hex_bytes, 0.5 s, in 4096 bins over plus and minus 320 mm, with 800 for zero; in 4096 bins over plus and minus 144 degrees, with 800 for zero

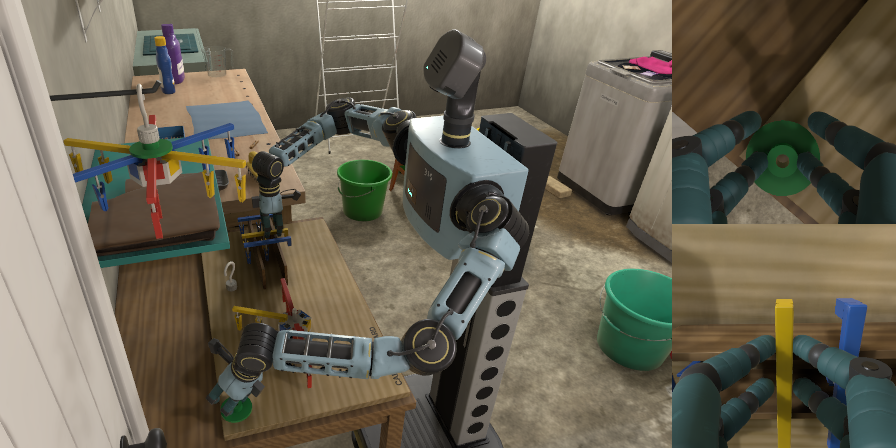R -182 869 1298, 0 100 0, 28 0 -96, 9, tips 19 -12 131, 19 13 132, -19 15 131, -19 -16 131. L -208 892 705, -34 91 23, 57 0 82, 33, tips 19 25 131, 19 -24 131, -19 -20 133, -19 18 133. Base. Camera 1750, 1 54 84, 100 -1 0

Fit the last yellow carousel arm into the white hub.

8007FF7A4800800800FFF8008207EF8007C97E08007B27E58008497E6800800800800800800B49800800800800800800800800800800800800800800800
